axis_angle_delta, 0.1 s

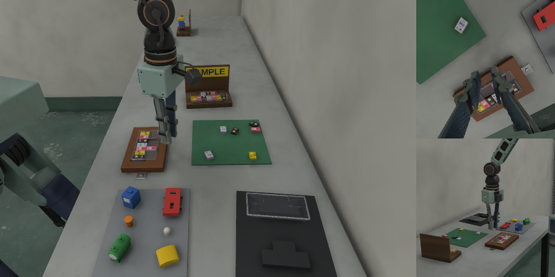R 404 203 873, 0 0 -100, -2 -100 0, 21. Camera 661 -300 1272, -24 76 -60, 95 30 0

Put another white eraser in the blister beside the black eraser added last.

position: 1.9 0.5 0.1; rotation: 0.00 0.00 -1.00 8.5
